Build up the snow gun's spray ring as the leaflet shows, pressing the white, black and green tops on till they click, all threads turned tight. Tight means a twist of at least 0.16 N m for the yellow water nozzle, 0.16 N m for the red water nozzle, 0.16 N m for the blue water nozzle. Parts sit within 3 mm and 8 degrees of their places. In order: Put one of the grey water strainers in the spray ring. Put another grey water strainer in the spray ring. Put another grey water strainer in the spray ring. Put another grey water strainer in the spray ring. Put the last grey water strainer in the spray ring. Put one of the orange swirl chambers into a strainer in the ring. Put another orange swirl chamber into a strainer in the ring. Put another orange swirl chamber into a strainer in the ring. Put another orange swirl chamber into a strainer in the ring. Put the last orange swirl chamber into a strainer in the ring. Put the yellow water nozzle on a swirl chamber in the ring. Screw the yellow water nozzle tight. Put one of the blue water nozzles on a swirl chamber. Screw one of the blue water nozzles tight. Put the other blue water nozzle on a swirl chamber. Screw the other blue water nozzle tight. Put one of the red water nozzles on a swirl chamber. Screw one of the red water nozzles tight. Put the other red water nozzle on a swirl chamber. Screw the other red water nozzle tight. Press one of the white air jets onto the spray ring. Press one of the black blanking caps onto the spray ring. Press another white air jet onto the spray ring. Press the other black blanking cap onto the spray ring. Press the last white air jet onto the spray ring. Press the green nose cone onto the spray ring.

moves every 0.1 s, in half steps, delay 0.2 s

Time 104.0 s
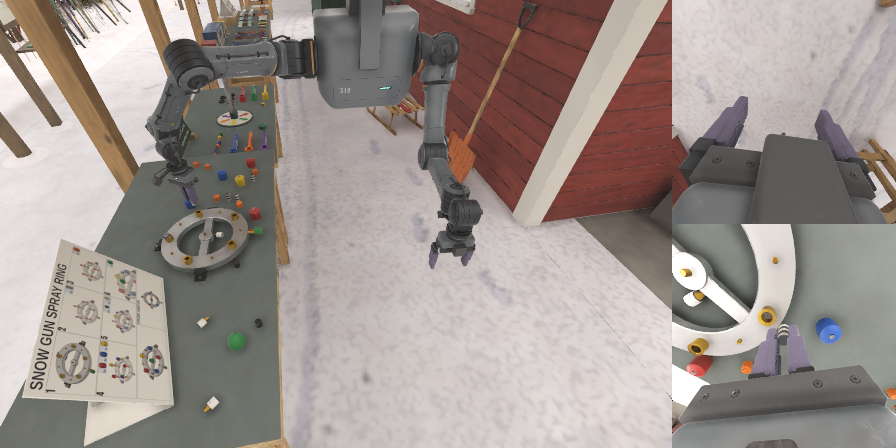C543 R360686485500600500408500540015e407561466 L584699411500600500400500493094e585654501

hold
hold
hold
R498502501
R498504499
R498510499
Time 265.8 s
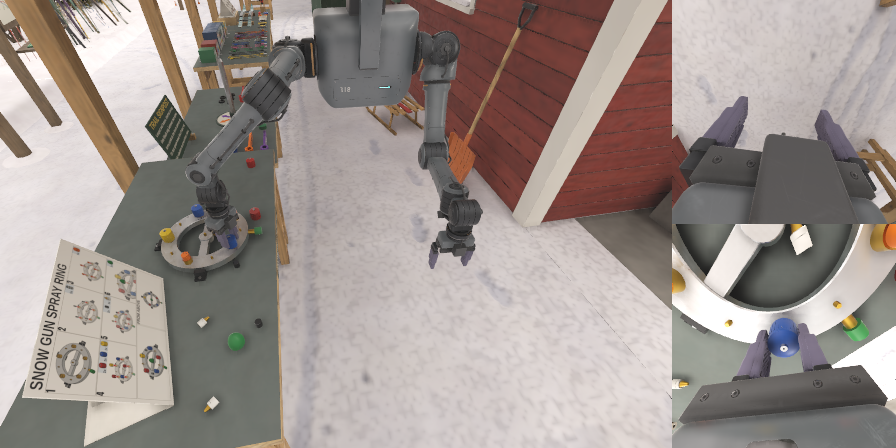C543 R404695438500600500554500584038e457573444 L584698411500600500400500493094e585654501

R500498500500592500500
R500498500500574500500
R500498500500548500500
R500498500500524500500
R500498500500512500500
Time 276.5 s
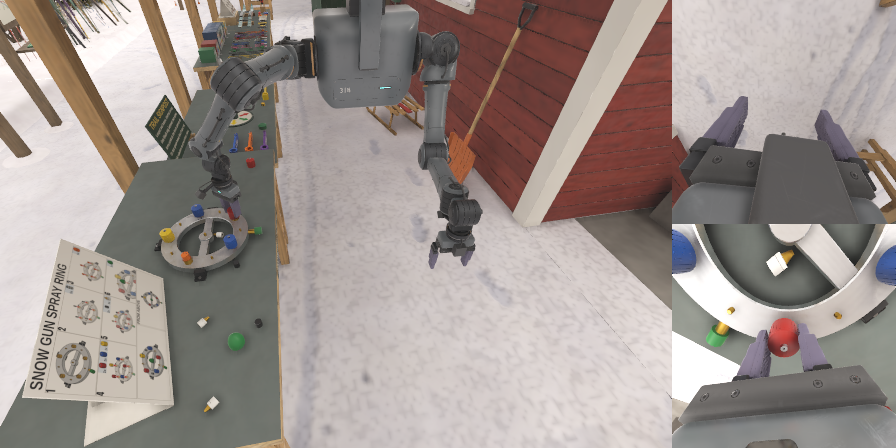C543 R399693475500600500421500562038e439567447 L583698411500600500400500493094e585654501

R500500500500610500500
R502500499501610502500e463470523
R502500499500612500500
R502500499500612500500
R502500499500610500500
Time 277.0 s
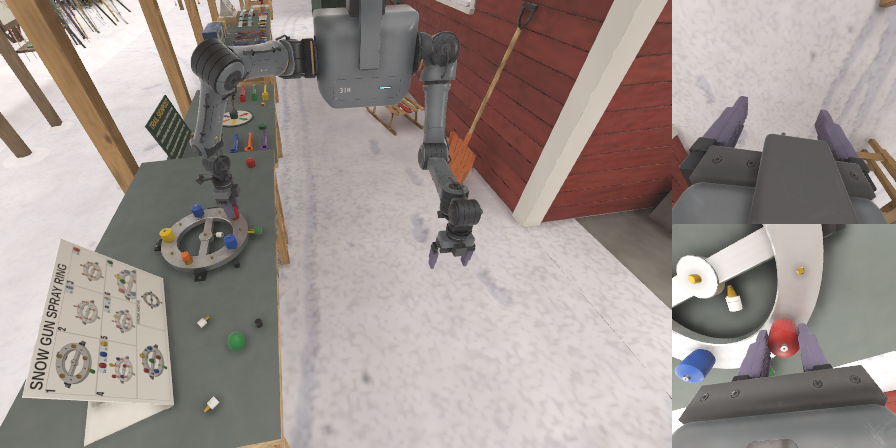C543 R399693475500600500516500599038e429559453 L583699411500600500400500493094e585654501

R502500499500612500500
R502500499500612500500
R502500499498610501500
R502500499498602501500
R501500498500564500500
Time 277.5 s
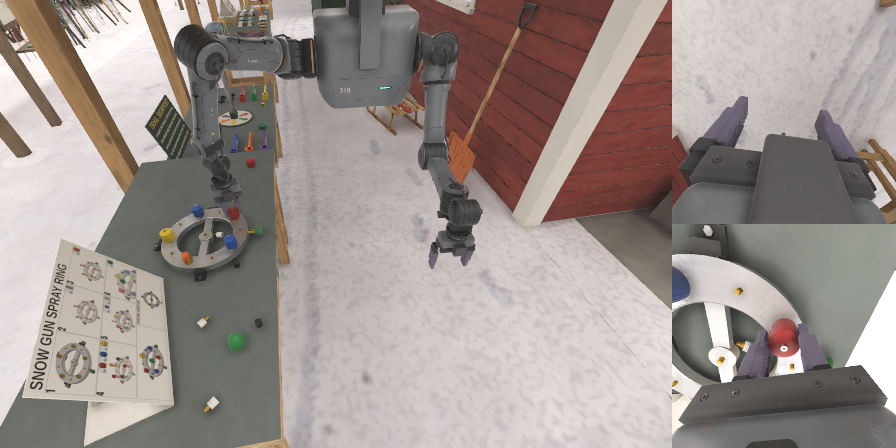C543 R399693475500600500597500525038e417552461 L583698411500600500400500493094e585654501

R499500498500522500500
hold
hold
R499500498500500500511
hold
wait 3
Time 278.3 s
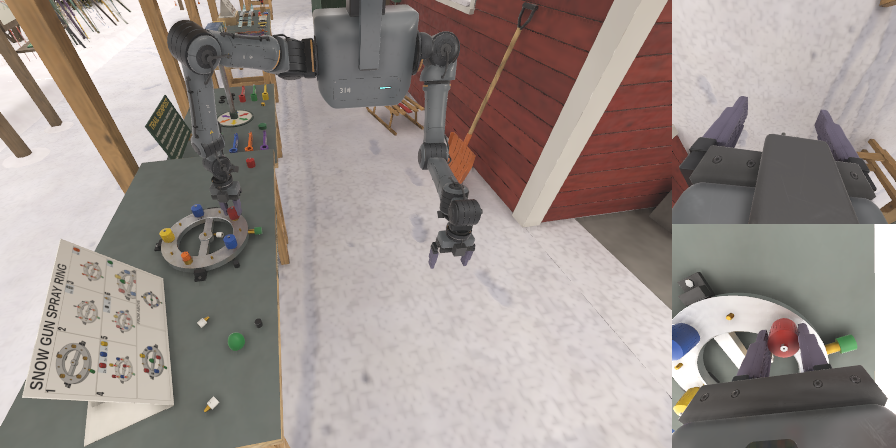C543 R399694475500600500600500496038e414550464 L584699411500600500400500493094e585654501

R501500502
R501500502500492500500
R501500502500450500500e510504491
R500500500500406500500
R500500500500388500500
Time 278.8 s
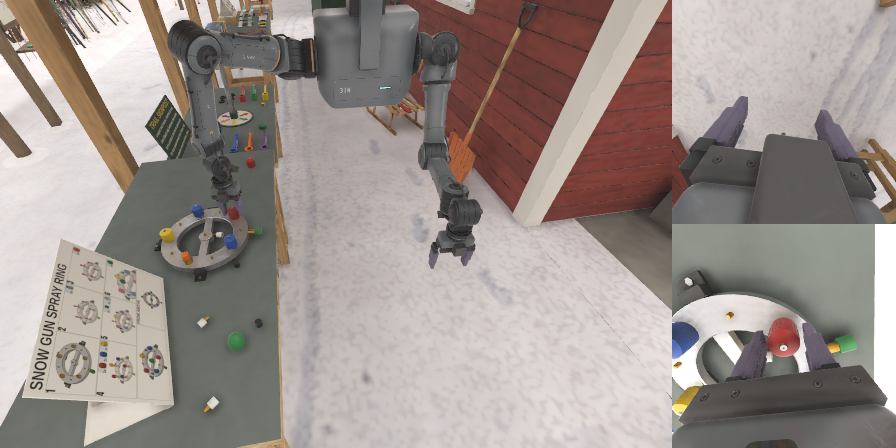C543 R399693475500600500600500498049e415551463 L584699411500600500400500493094e585654501

R500500500500384500500
R500500500500382500500
R500500500499382498500
R500500500500382500500
R500500500500382500500e539526476
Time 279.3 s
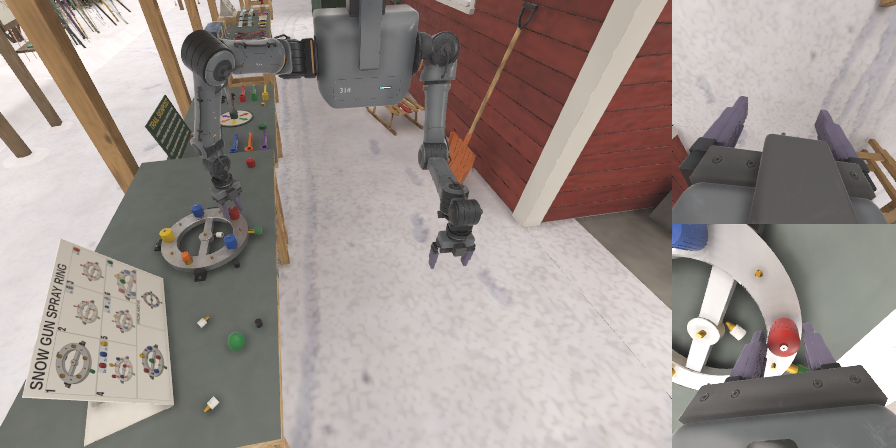C543 R399693475500600500554500584049e425556456 L584699411500600500400500493094e585654501

R502500499500384500500
R498500501500384500500
R500500500500382500500e531532485
R500500500500382500500
R498500501500384500500
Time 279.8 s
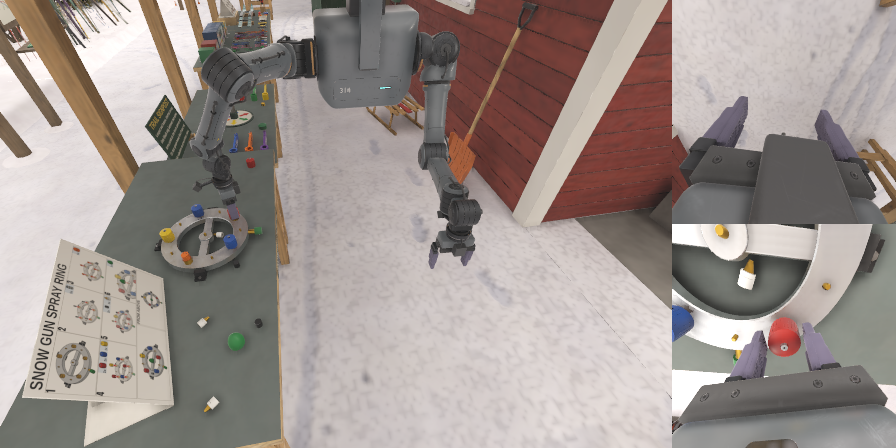C543 R399693475500600500447500585049e436564449 L584699411500600500400500493094e585654501

R500502500500384500500
R500500500500382500500e527536492
R500500500500382500500 Le500500500
R500500500500382500500
R499500498500382500500
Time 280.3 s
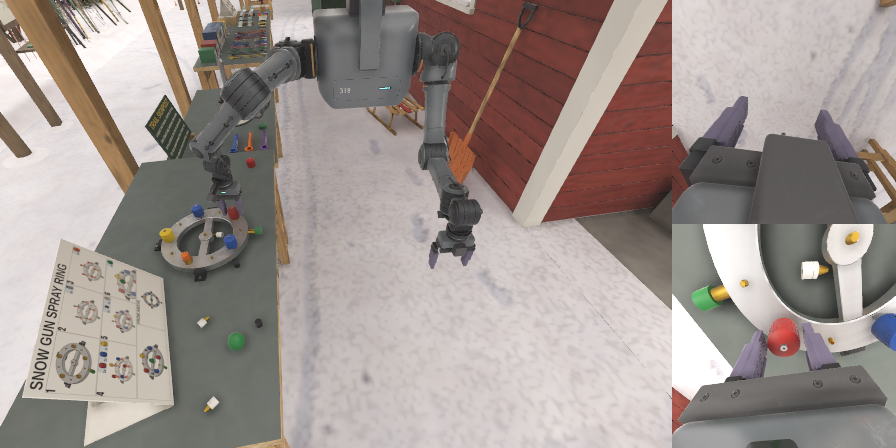C543 R399694475500600500401499490049e445573446 L584699411500600500400500493094e585655501

R500502500502384499500
R501500502502392499500e521534500
R500500500500432500500
hold
R500500500500496500500
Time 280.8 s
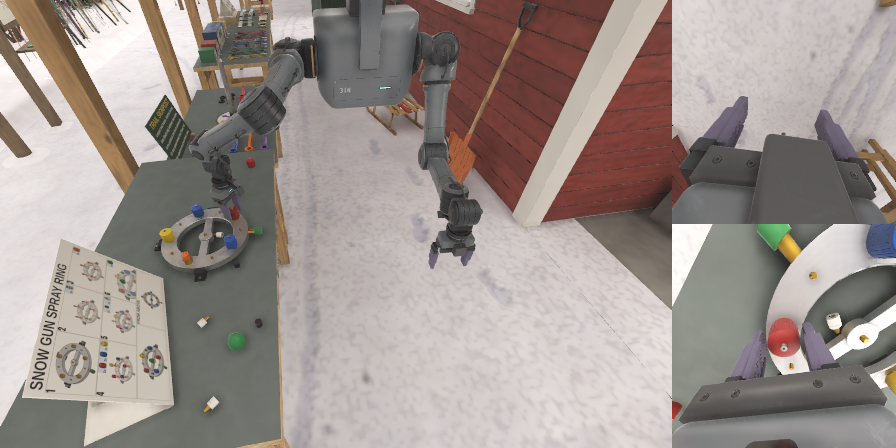C543 R399694475500600500464500407049e452583444 L584698411500600500400500493094e585654501

hold
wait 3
R501502502
hold
hold
hold
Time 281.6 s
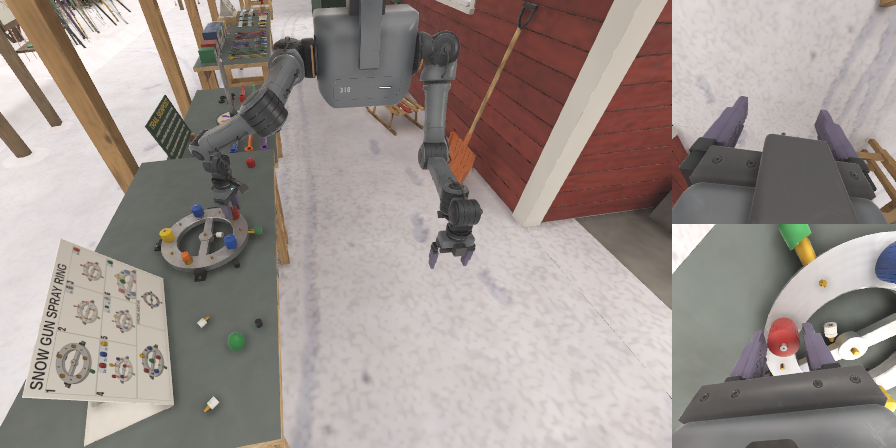C543 R399694475499600500474500403049e453584444 L584698411500600500400500493094e585654501

R500500500500500500483
hold
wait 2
R500500500
hold
R500500500500528500494
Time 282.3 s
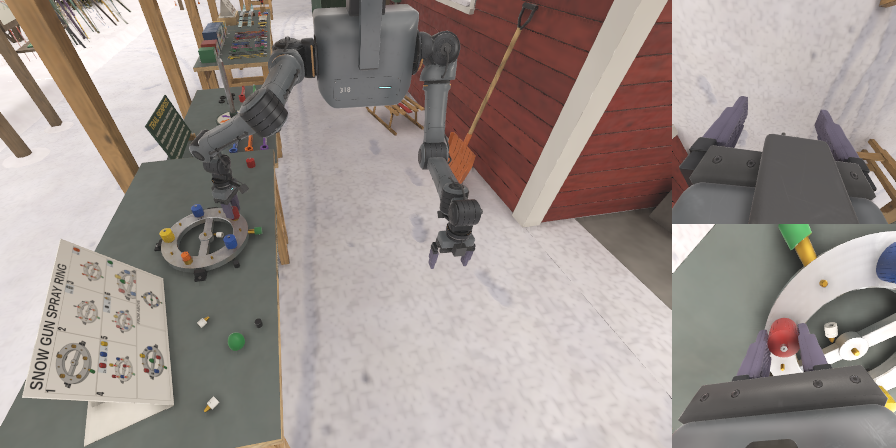C543 R399694475499600500474500403038e453584444 L584698411500600500400500493094e585654501

R500500500500576500500
R500500500500606500500e471464502 Le500502500
R500500500500616500500
R500500500500618500500
R500500500498618501500
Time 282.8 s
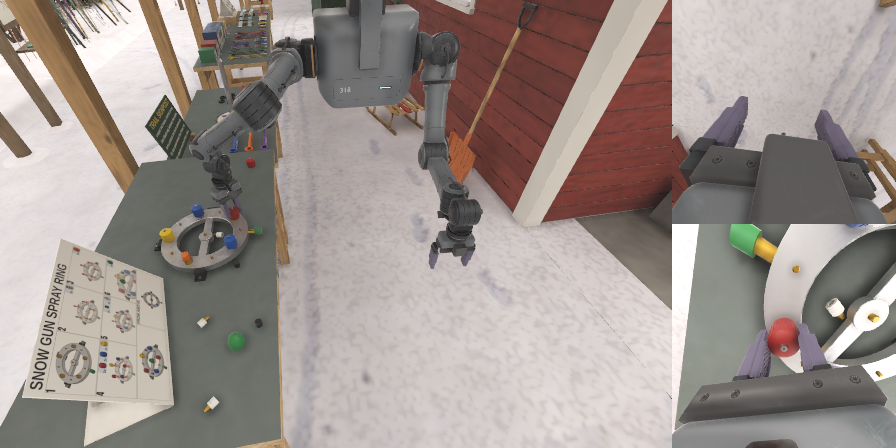C543 R399694475500600500424500435038e450580445 L584699411500600500400500493094e585654501

R500500500498618501500e462464511
R500500500500616500500
R500500500500616500500
R500500500498618501500e461464516
R500500500500618500500
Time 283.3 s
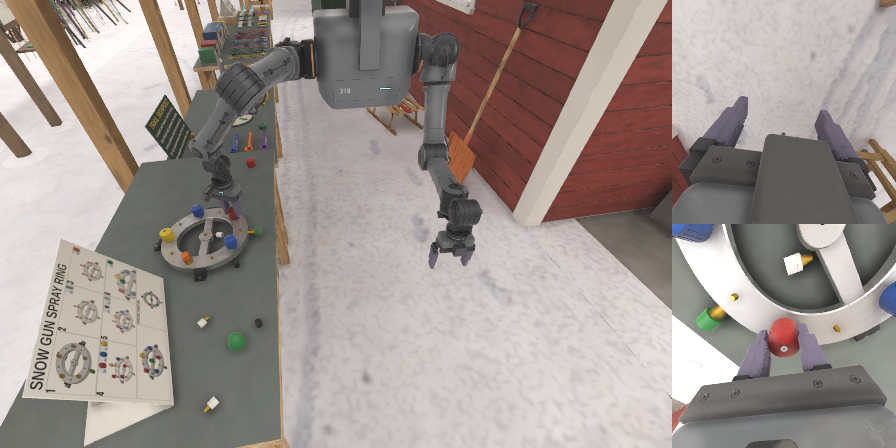C543 R399694475500600500408500540038e441570447 L584699411500600500400500493094e585655501

R500500500500618500500
R500500500501618502500
R500500500500618500500e459468524
R500500500500618500500
R500500500500618500500
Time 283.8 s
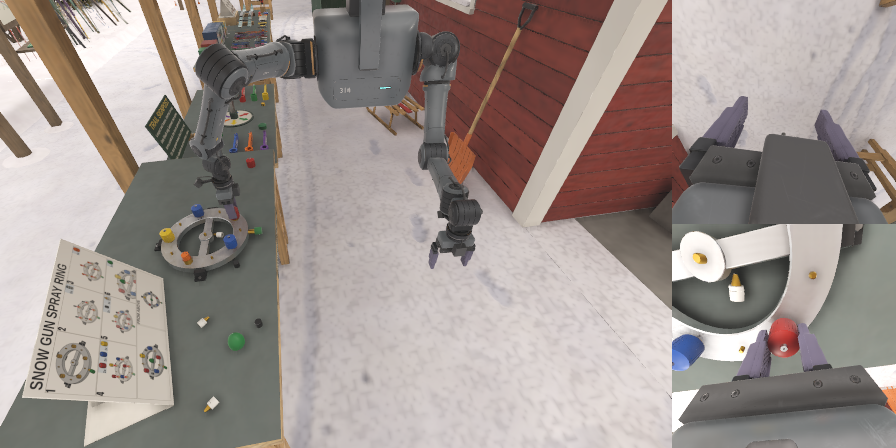C543 R399694475500600500496500600038e431561451 L584699411500600500400500493094e585654501

R500500500500618500500
R500500500500618500500e457476531
R500500500500618500500
R500500500500616500500
R500500500500590500500
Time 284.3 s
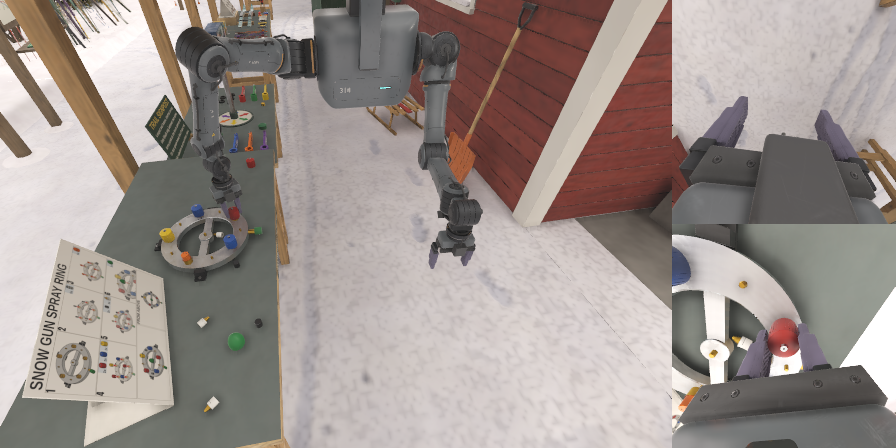C543 R399694475500600500589500546038e420554459 L584698411500600500400500493094e585654501

R500500500500544500500
hold
hold
R500500500500498500511
hold
R500500500500500500500
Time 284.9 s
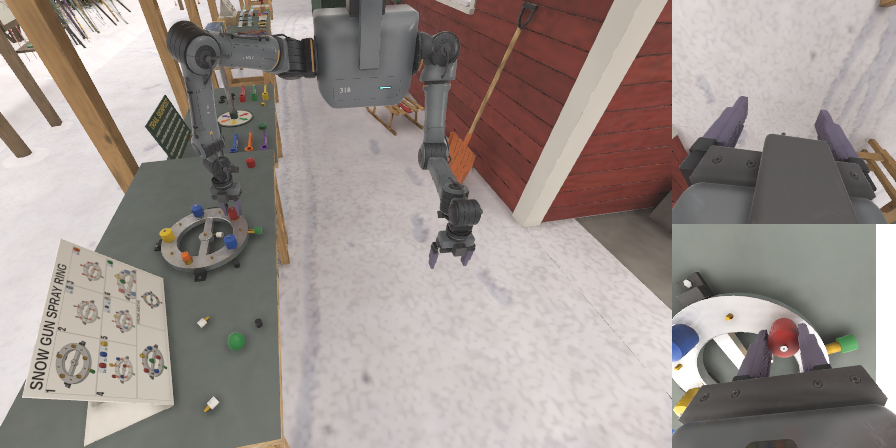C543 R399694475500600500600500495038e413551464 L584698411500600500400500493094e585654501

hold
hold
hold
R500500500500492500500
R500500500500450500500
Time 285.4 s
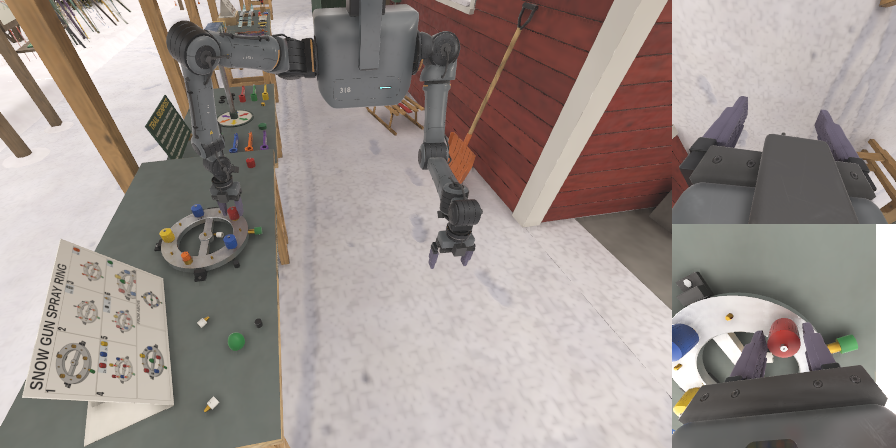C543 R399694475500600500600500496049e414551464 L584698411500600500400500493094e585654501

R500500500500406500500
R500500500500386500500e568534447
R500500500500382500500e588550437
R502500499500382500500
R502500499500384500500
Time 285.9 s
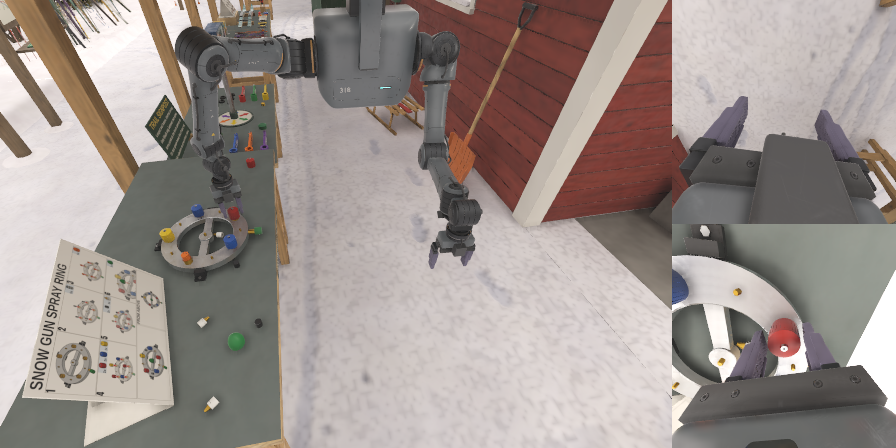C543 R398694475500600500585500553049e422555457 L583699411500600500400500493094e585654501

R498500501500384500500
R498500501500384500500
R500500500500382500500
R500500500500382500500
R500500500500384500500
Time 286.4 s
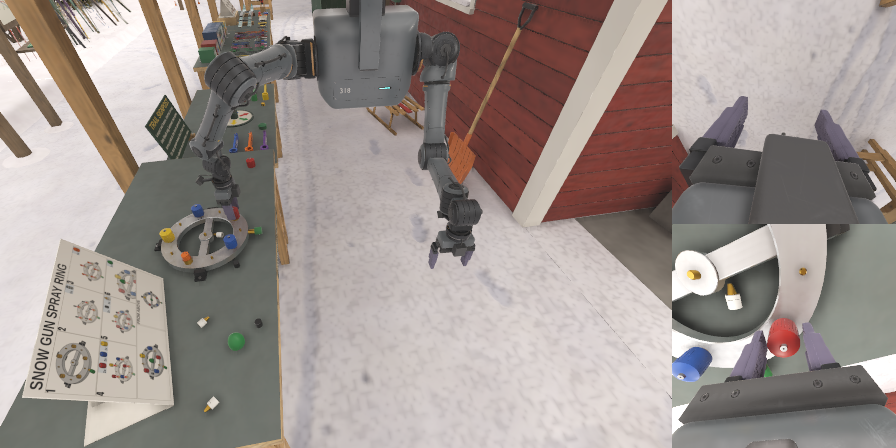C543 R399694475500600500490500599049e437566448 L584698411500600500400500493094e585654501

R500500500500384500500e525534493
R500500500500382500500 Le500498500
R500500500500382500500
R500502500500382500500
R498502501500384500500
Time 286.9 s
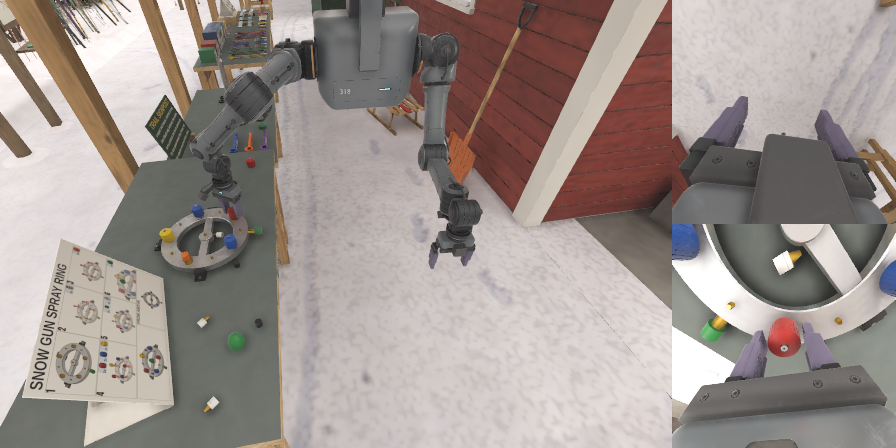C543 R399694475500600500406500534049e446575445 L584699411500600500400500493094e585655501

R498500501500382500500
R500500500500382500500e519532501
R500500500500384500500
R500500500500392500500
R500500500502432499500
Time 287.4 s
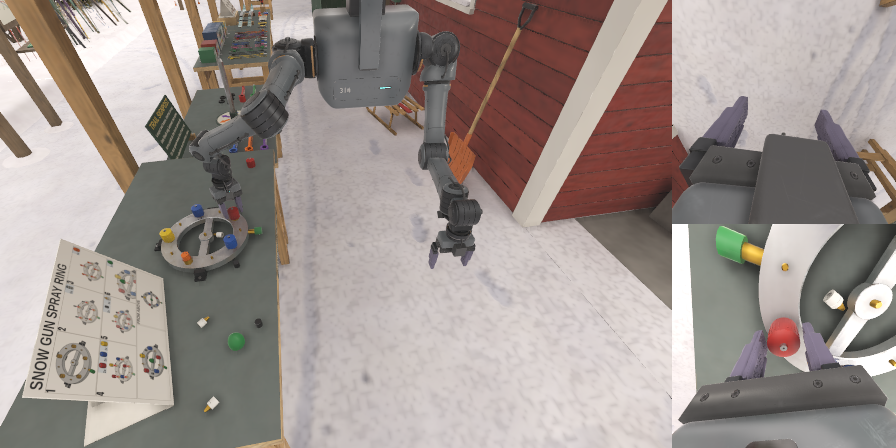C543 R399694475499600500429499429049e454586445 L584699411500600500400500493094e585654501

R500500500500476500500
hold
hold
R500500500500502500483
hold
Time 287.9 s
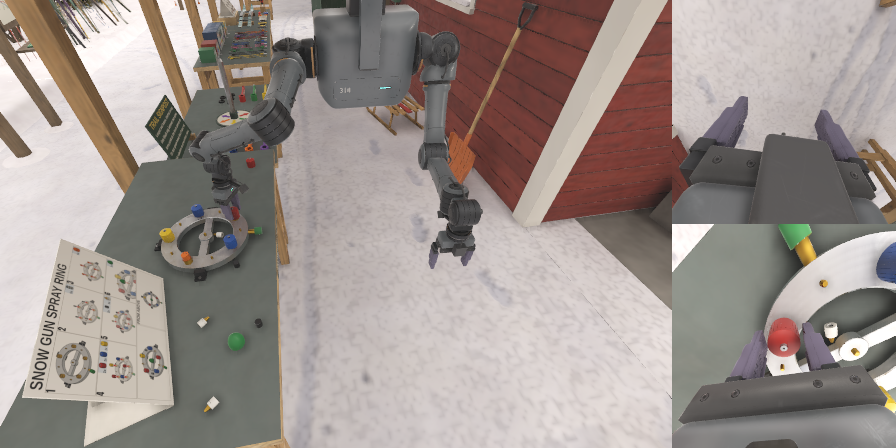C543 R399694475499600500474499403049e456590445 L584698411500600500400500493094e585654501

hold
hold
hold
hold
R500500500500508500500
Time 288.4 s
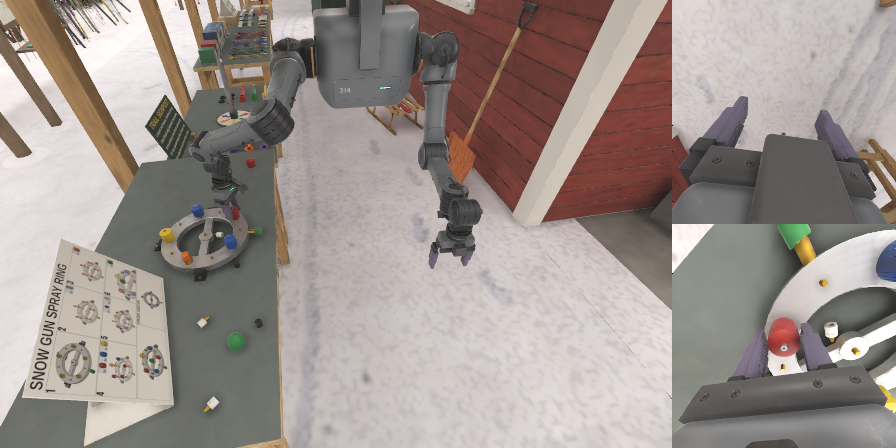C543 R399694475499600500473499404039e456590445 L584698411500600500400500493094e585654501

R500500500500548500500
R500500500500594500500e482468497
R500500500500614500500
R500500500500618500500
R500500500500618500500
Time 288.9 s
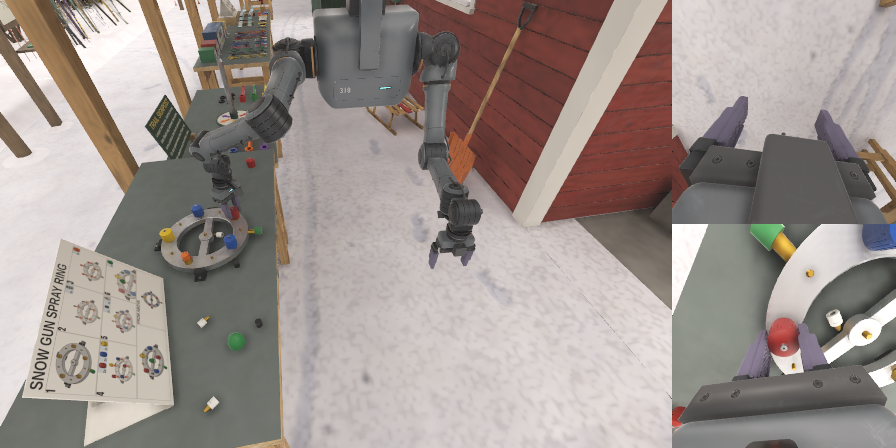C543 R399694475499600500441500420038e455587445 L584699411500600500400500493094e585654501

R500500500500618500500e470462503 Le500498500
R500500500500616500500
R500500500498618501500
R500500500498618501500
R500500500500618500500e465462510
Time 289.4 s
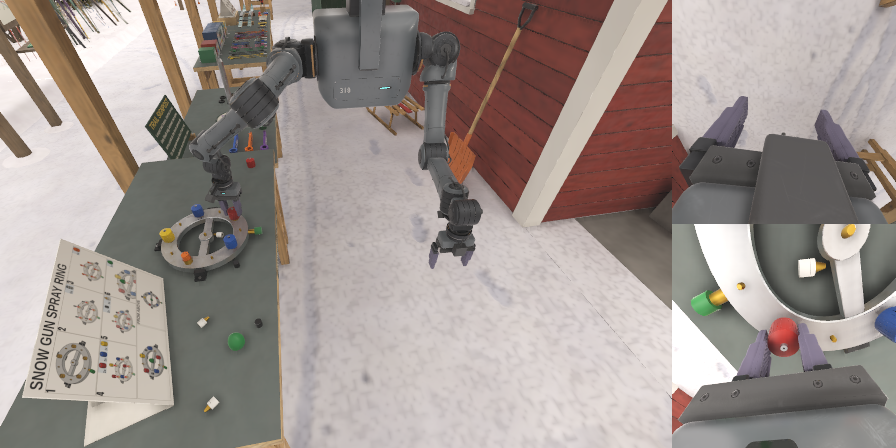C543 R399694475500600500402500518038e448577445 L584698411500600500400500493094e585654501

R500500500500618500500
R500500500500616500500
R500500500500616500500
R500500500500618500500e461464518
R500500500500618500500
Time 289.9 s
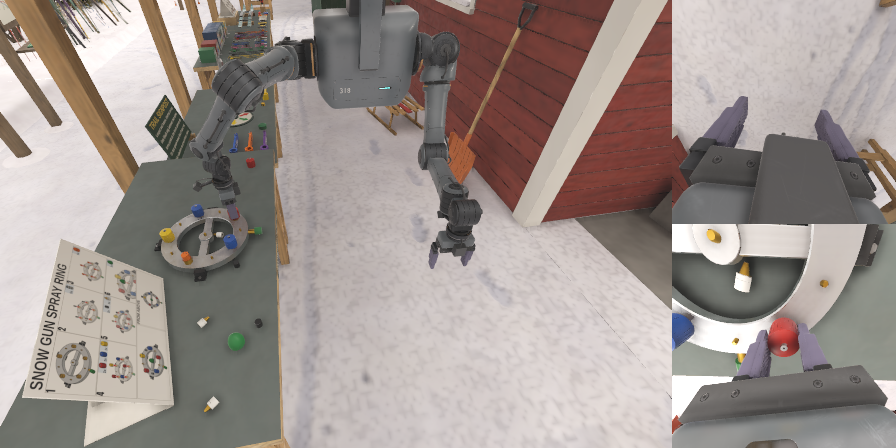C543 R399694475500600500474500597038e439567448 L584699411500600500400500493094e585654501

R500500500500618500500
R500500500500618500500
R500500500500618500500
R500500500500618500500e456472529
R500500500500608500500
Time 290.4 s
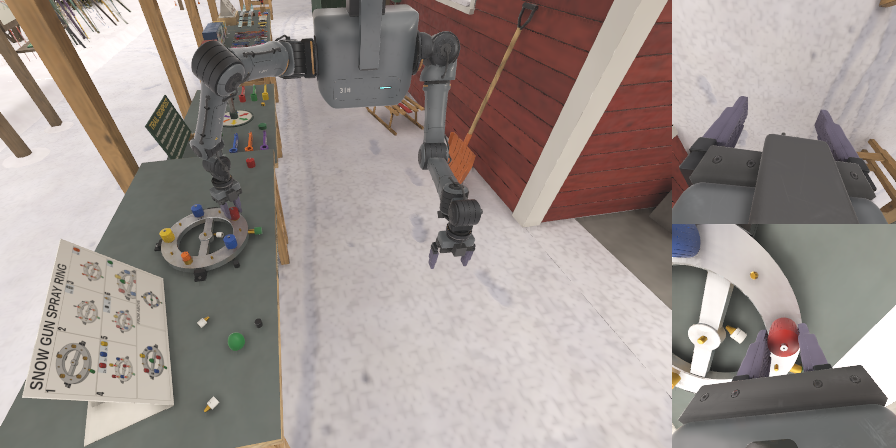C543 R399694475500600500576500565038e428559453 L584699411500600500400500493094e585654501

R501500502500568500500
hold
hold
R500500500500500500500
hold
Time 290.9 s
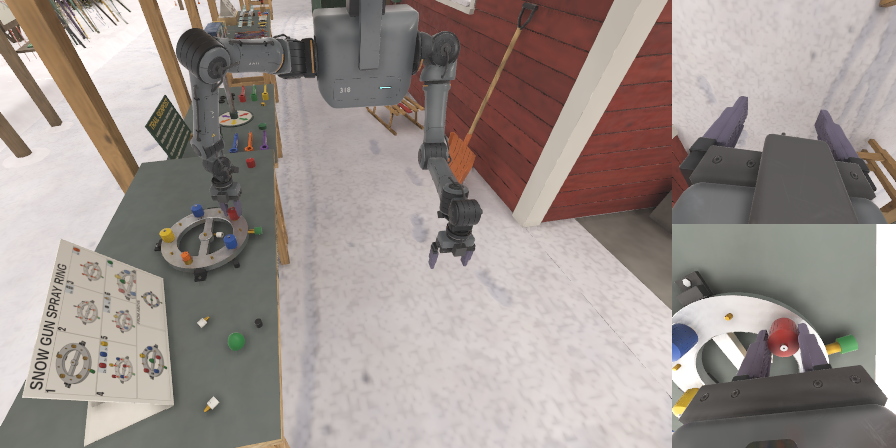C543 R399694475500600500600500496038e420554458 L584699411500600500400500493094e585654501

R500500500500500500511
hold
hold
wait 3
R500500500500492500500
R500500500500450500500e529516479
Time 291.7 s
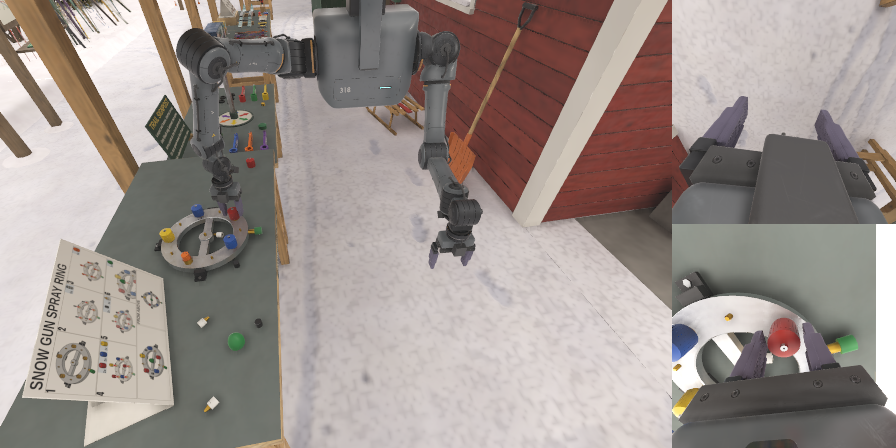C543 R399694475500600500600500496049e420554458 L584698411500600500400500493094e585654501

R500500500500406500500e557534460
R502500499500386500500
R502500499500384500500
R498500501500384500500
R498500501500382500500
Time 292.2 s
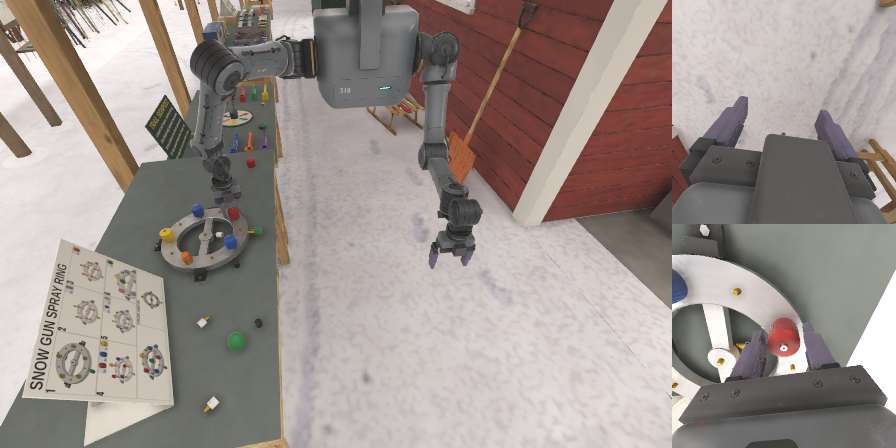C543 R399694475500600500578500562049e432561451 L584698411500600500400500493094e585654501

R500500500500382500500
R500500500500382500500
R500500500500384500500
R500500500500384500500
R500500500499382498500e525536493
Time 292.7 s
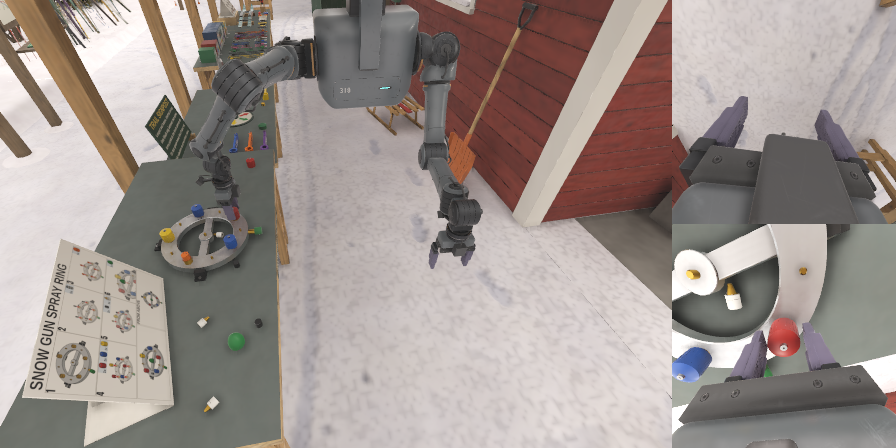C543 R399694475500600500489500599049e441569447 L584698411500600500400500493094e585654501

R500500500499382498500
R498500501500382500500
R500502500500382500500e524534497
R502502499500384500500
R498500501500384500500
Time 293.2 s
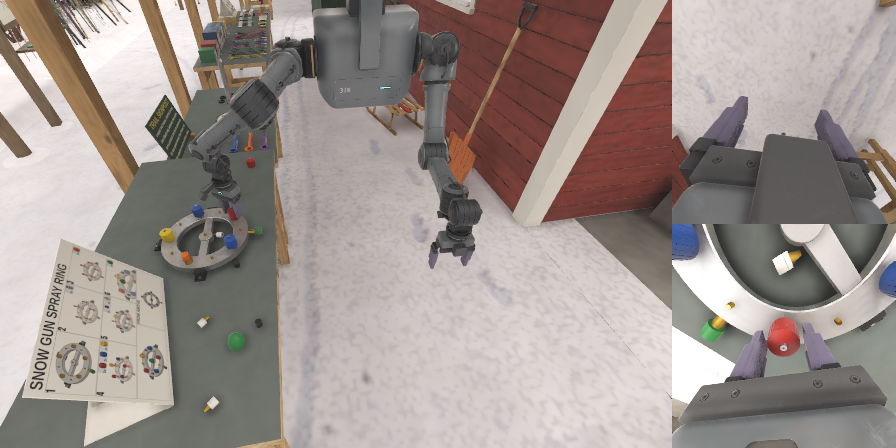C543 R399694475500600500406500533049e449580445 L583699411500600500400500493094e585654501

R500500500500382500500
R500500500500382500500e516532504
R500500500500382500500
R498500501500390500500e505516503
R500500500499432498500
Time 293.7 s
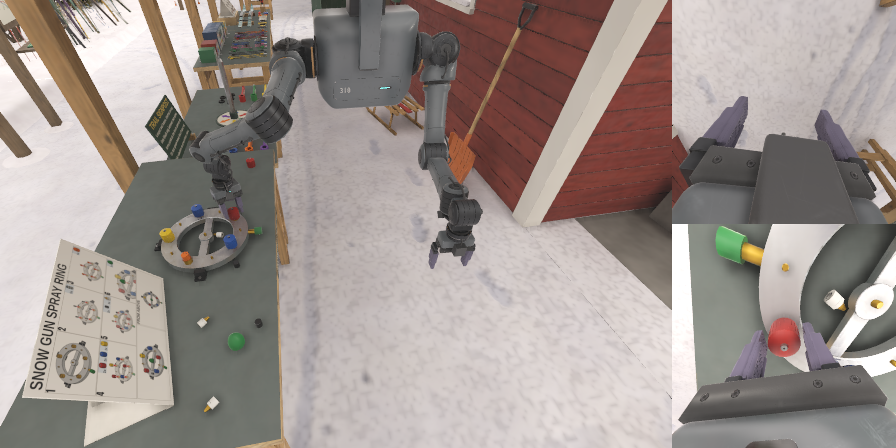C543 R399694475500600500429500430049e456589445 L584698411500600500400500493094e585654501

hold
R500500500
R502502499500500500500
R500500500500500500483
hold
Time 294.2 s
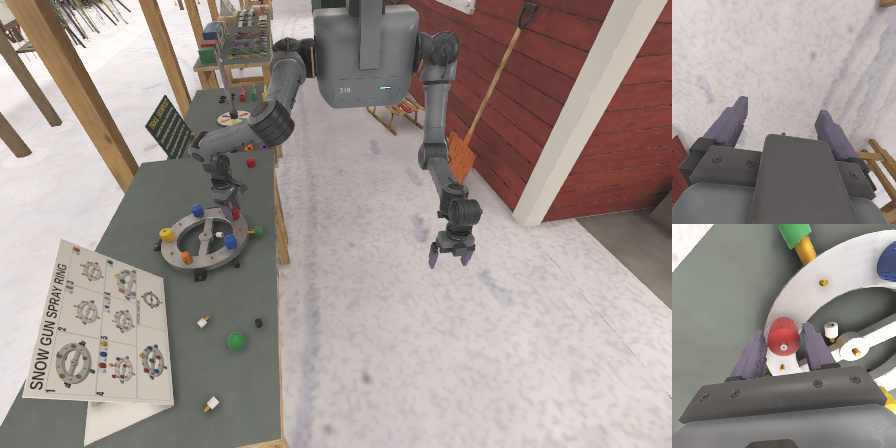C543 R399694475500600500474500404049e456591445 L584698411500600500400500493094e585654501

hold
hold
hold
hold
R500500500500508500500
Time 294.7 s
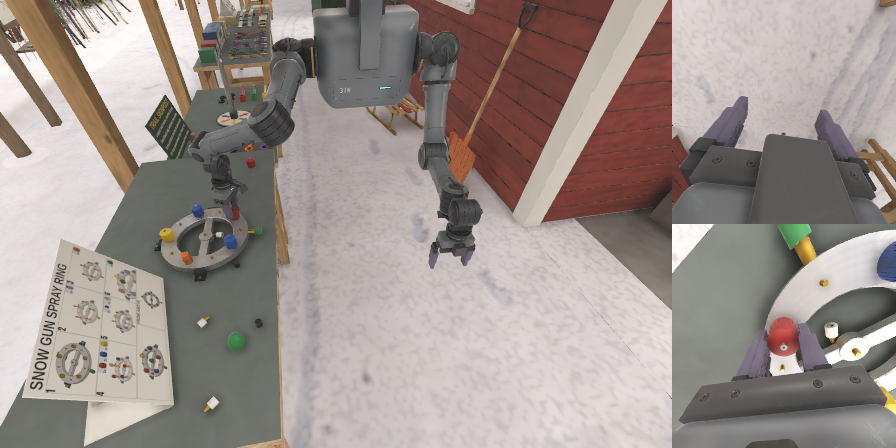C543 R399694475500600500474500403038e456591445 L584698411500600500400500493094e585654501

R500500500500546500494
R500500500500588500500
R500500500500606500500
R500500500500608500500e479464498
R500500500500608500500
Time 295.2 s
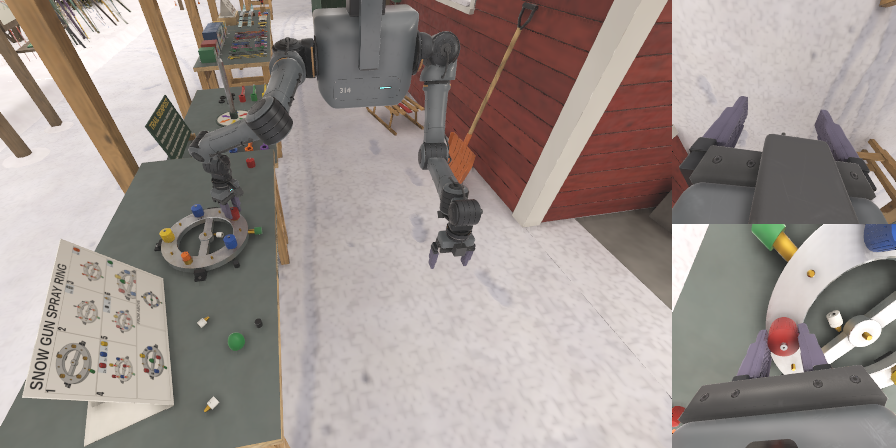C543 R399694475500600500442500418038e455589445 L584698411500600500400500493094e585654501

R500500500500610500500
R500500500500610500500e476466503
R500500500500608500500
R500500500500608500500
R500500500500610500500e469462507
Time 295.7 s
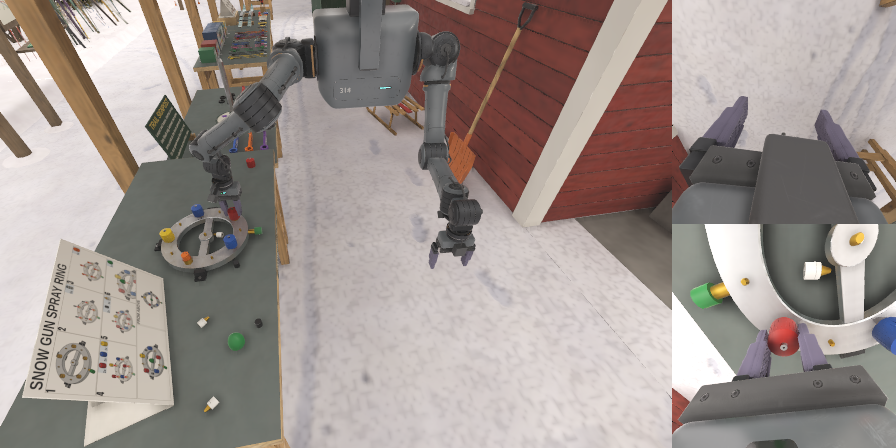C543 R399694475500600500402500519038e448578445 L584698411500600500400500493094e585654501

R500500500500610500500
R500500500500610500500
R498500501500610500500
R498500501500608500500
R498500501500608500500
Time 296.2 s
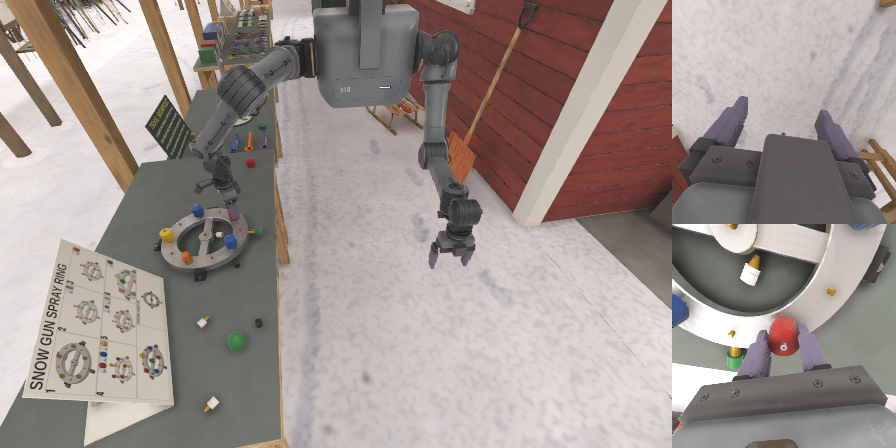C543 R399694475500600500457500590038e441570447 L584699411500600500400500493094e585654501

R498500501500610500500e460468520
R498500501500610500500
R498500501500610500500e482486509
R498500501500610500500e489494505
R499500502500606500500e498500501
